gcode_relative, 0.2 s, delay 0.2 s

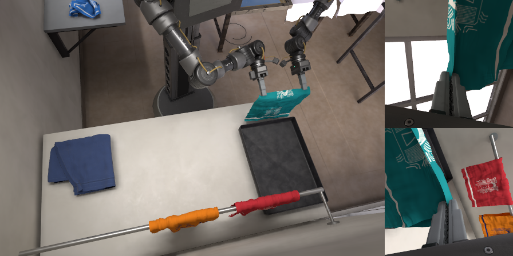R 526 98 1100, 89 -19 -41, 36 -27 89, 2. L 583 298 1099, 89 -19 -41, -35 27 -90, 2. Base. Camera 890 -547 2089, -33 24 -91, 46 88 7

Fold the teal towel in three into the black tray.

T1 G91 G1 X1.7 Y-0.4 Z-8.5 A0.4 B1.1 C0.5 S3.8
T2 G91 G1 X2.3 Y-0.6 Z-8.3 A0.3 B0.7 C0.0 S0.2
